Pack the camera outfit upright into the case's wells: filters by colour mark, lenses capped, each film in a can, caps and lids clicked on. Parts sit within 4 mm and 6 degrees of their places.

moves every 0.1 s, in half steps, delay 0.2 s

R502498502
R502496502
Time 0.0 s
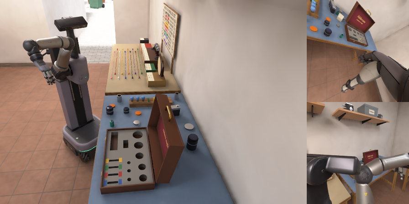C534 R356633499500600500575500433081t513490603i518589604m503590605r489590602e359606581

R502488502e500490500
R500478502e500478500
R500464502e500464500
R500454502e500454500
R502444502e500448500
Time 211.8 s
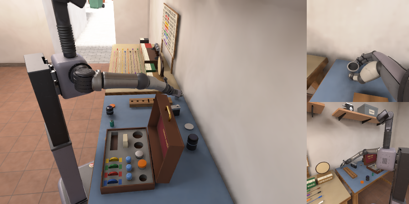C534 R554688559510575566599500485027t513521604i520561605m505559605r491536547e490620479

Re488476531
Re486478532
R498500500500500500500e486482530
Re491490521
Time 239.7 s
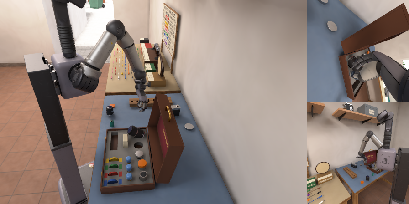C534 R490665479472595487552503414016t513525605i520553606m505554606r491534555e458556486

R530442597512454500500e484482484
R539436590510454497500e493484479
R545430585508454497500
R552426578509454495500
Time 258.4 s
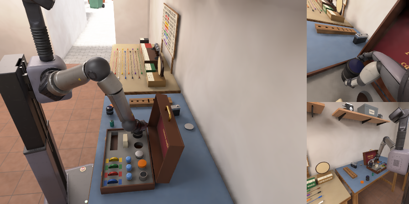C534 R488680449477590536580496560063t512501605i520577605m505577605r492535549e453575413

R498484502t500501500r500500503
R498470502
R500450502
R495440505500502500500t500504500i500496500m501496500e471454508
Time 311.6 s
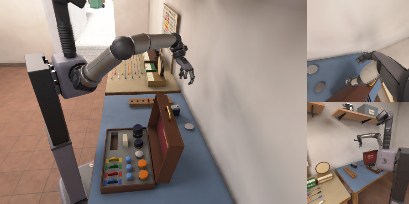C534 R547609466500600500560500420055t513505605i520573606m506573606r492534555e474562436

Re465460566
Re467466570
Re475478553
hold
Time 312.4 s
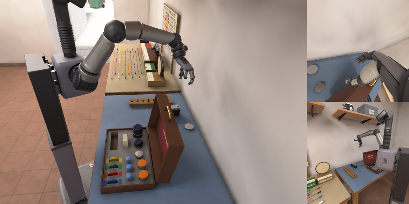C534 R547609466500600500560500420055t513505605i520573606m506573606r492534555e465550453

R503520506t500494500i500506500m500506500
R511544509498500500500t500492500i500508500m500508500
R519578513
R524600515498498500500e539532529
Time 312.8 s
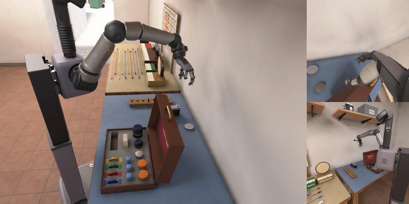C534 R548611466500600500560500420062t512502605i520576606m506576606r492534555e465551453

R524616515498498498500
R524620517
R522622517498500498500
R522622519
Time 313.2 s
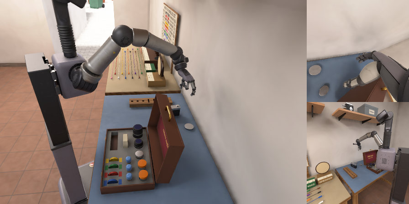C534 R552628468501600499561499420071t512497605i520581606m506581606r492534555e471556457

R522622519500500500500e549568539
R523620521e547576539
R527618522502500500500e546584536
R529618522e544594532
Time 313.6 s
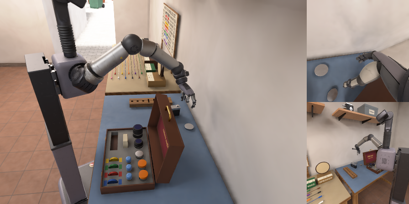C534 R556650472501600498560498420071t512497605i520581606m506581606r492534555e480566464

R533618523502500500500e540604530
R533614523e535612527
R531600522502500500500e528610520
R526580520e516596516
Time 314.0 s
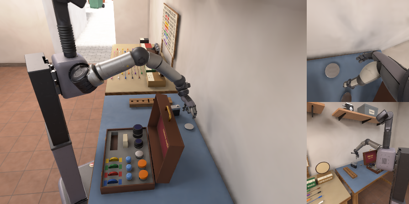C534 R562671475500600499560499420071t512497605i520581606m506581606r492534555e488582470

R515550512
hold
hold
hold
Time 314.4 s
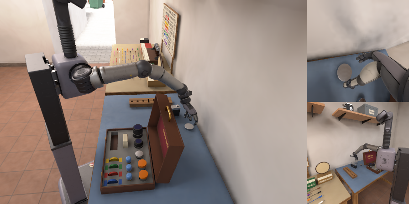C534 R566685478499600500560500420071t512497605i520581606m506581606r492534555e492600473

hold
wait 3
R498516500500502498500t500502501i499501500
R498536500t500507501i499498500m499497500r500500499
R498554500t500501500i500501500m499500500r500500501
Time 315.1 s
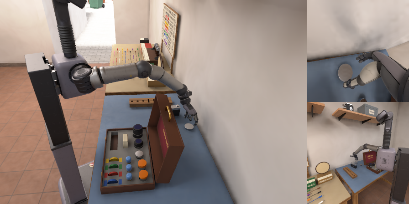C534 R567685478500600500560500420071t512497605i520581606m506581606r492534555e492600473

R498554500t500506500i500498500m500497499r500500499
R498544500t500500499i500497499m500496499r500500501
R498530502t500501499i500497499
R498514502t500501499i500497499m500495500
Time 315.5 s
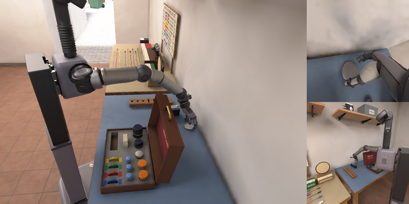C534 R567693478500600500560500420066t513501605i520581606m505579606r492534555e492607474

Rt500503499i500494500m500495500
Rt500505500i500494500m500495500
Rt500506500i500494500m500495500
Rt500501500i500494500m500500501
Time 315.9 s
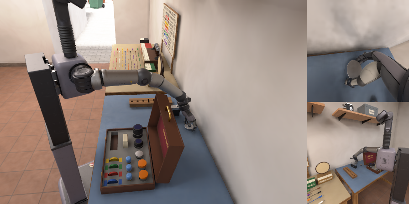C534 R567697478500600500560500420058t513504604i520575605m505573605r492534556e492612474

Rt500501500i500499500
Rt500508500i500497500m500497500r500500499
Rt501516499i500495500m500494499r500500497
Rt501520498i499492500m500491498
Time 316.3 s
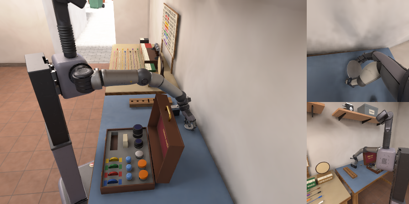C534 R567697478500600500560500420053t513505604i520570605m505572605r492534556e492612474

Rt501518498r500500497
Rt501518498i499489499m500489498r500500498
Rr500500498
Rr500500498
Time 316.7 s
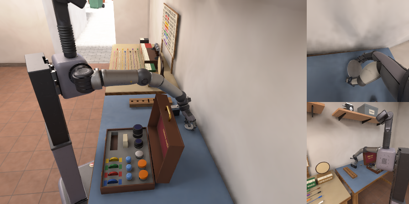C534 R567697478500600500560500420050t513508604i520570605m505571605r492534553e492612474

hold
Rt501519498i499491499m500490498r500500498
hold
R498490500
R498482500r500501499
R498470500
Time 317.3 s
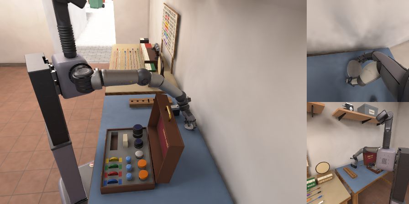C534 R567697478500600500560500420050t513508604i520569605m505571605r492534549e492612474

R496460503500498500500
R488446515500488500500r500501499
R478434529500478500500
R468426544500466500500e480398512
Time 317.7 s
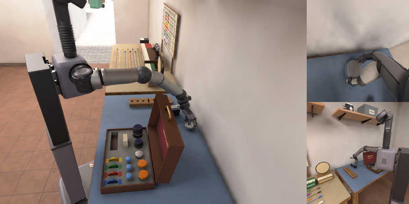C534 R567693478500600500560500420050t513508604i520569605m505571605r492535548e492608474

R461422553502460500500
R454418555500458500500
R451414552500458502500
R447414548500458502500
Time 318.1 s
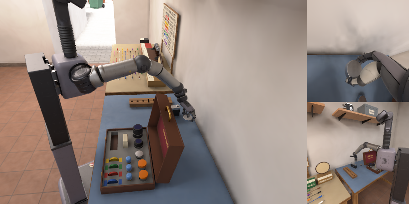C534 R562681485501600500573500431050t513508604i520569605m505571605r492535547e490591475

R448418546500460502500
R456436541500464500500
R467458536500470500500
R481478524500480500500
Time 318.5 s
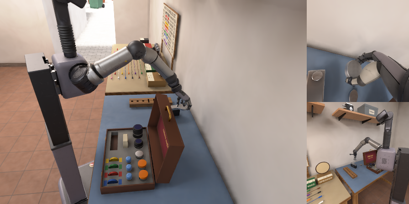C534 R554667493500600500588500452050t513508604i520569605m505571605r492535547e483575474

hold
hold
R498498502
hold
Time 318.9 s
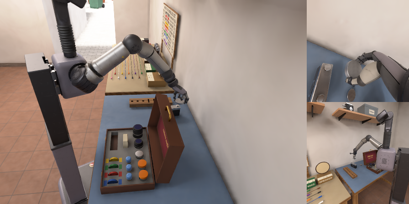C534 R550662498500600500594500465050t513508604i520569605m505571605r492535547e480569473

B499501500
B495508500
B488520501
B480534501
B475544501
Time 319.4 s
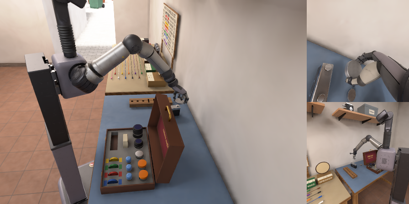C534 R550662498500600501594501465050t513508604i520569605m505571605r492535547e479569474

B473548501
B474545501
B479536501
B487522501
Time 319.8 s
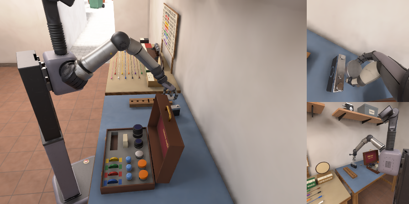C534 R532661508500600500594500465050t513508604i520569605m505571605r492535547e462569483

hold
hold
hold
hold
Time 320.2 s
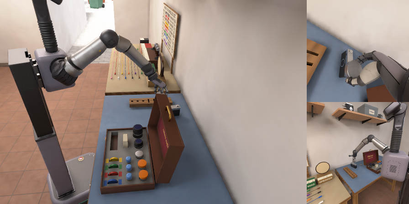C534 R520661515500600500594500465050t513508604i520569605m505571605r492535547e452569489

hold
hold
hold
hold
